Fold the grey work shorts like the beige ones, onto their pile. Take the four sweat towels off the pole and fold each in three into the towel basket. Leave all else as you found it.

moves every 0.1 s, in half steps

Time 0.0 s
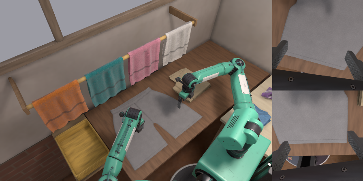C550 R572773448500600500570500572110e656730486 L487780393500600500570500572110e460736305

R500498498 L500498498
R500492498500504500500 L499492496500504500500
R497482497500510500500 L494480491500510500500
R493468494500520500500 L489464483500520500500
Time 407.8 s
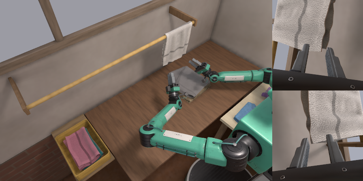C550 R591743522420447530536419453033e726755486 L548743489492447584463580547032e508737368

R485502532529496518500 L469504520526502522500e516508530
R490500527523496515500 L474504515521502517500
R494502517516498512500 L481500510516502512500
R499498506509500506500
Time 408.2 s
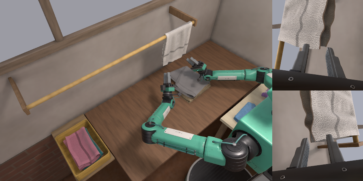C550 R589744527426436519545431443033e716755489 L543744492500435576456568558032e511738373

L498498498503500503500
R500496498
hold
L500498500
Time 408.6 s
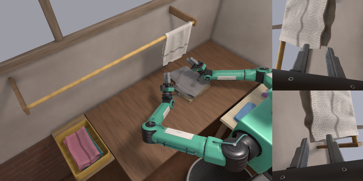C550 R588744527426436519545432442033e715755489 L543744492500435576455568558032e511738373

R496496499502500502500 L500496502
R492494500505500505500 L499492504503500503500
R487492503507502506500 L500490508507498504500
R484490507507502508500 L499488512509498504500
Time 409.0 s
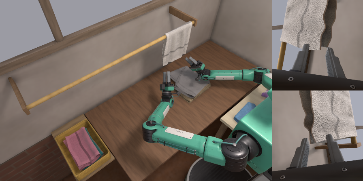C550 R586743528428433517546435440033e712756489 L543742494501433574454565560032e512738375

R484488507507502508500 L497486512509498506500
R485486505509502508500 L497484512511498506500
R485486505509502508500 L499484512511498506500
R485486505509502508500 L499484512509500506500
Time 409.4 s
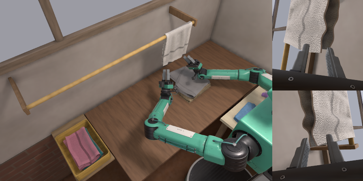C550 R583740530433427514550442436033e705757489 L542740497503427569450558564032e515739379

R487484503509502508500 L499482512509500504500
R485484503507500508500 L502482511509498504500
R485484503505500505500 L501482513507498504500
R485482503505500505500 L501480515505500505500
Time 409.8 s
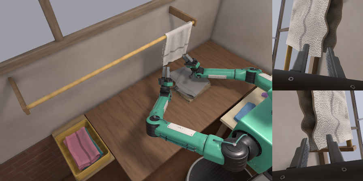C550 R580737531436424511552447433033e699756490 L542736500505424564448553567032e517739383

R485480501507500506500 L501480515505500505500
R486478499507500506500 L504482511505500505500
R489480496505500503500 L504482509505500503500
R493482494505502503500 L505482505505500503500
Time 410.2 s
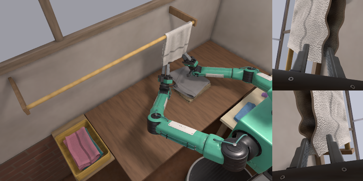C550 R577734531439421507554452430033e694755490 L543733503508421561446548569032e519738386

R499484487 L511484496505500503500
R504484480502500502500 L515486489
R507484479 L517486487
R502484482502500500500 L514484491502500502500
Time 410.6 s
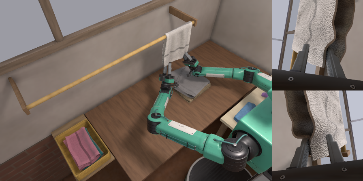C550 R577731528440420506554454430033e695755490 L546730502509421560446546570032e519737386

R497482487502500500497 L513482497
R496480489502500500496 L510480500
R496482491 L508482502e503488507
R498486491500500500503 L506484499
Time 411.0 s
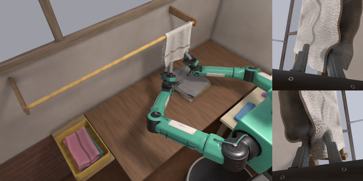C550 R576728526440420506554455429030e695754491 L547727502510420560445546570032e518735387

R497490493 L504490499
hold
hold
hold
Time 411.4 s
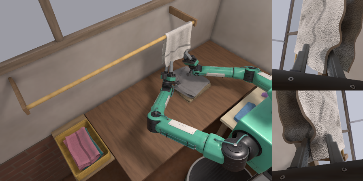C550 R576727526440420506554454429032e695754491 L548726502510420560445546570032e518734387

hold
hold
hold
hold
